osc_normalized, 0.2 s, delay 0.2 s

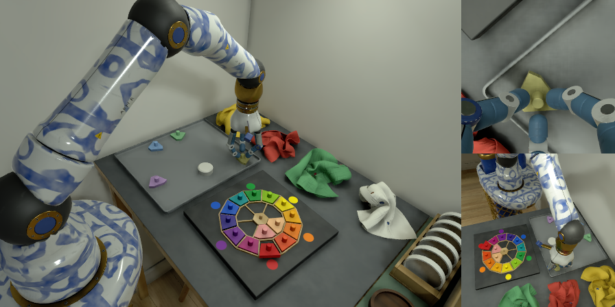R 602 -62 36, 0 -1 -100, -9 100 -1, 18, tips 0 -17 147, 15 8 146, -15 9 146. Base. Camera -47 -406 611, 67 40 -62, 55 -83 6

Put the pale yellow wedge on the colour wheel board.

[0.002, 0.000, -0.004, 0.000, 0.000, 0.000, 0.95, 0.000, 0.016, 0.000, -0.008, -0.005, 0.001, 0.020, -0.017, 0.001, 0.000, 0.000, 0.000]
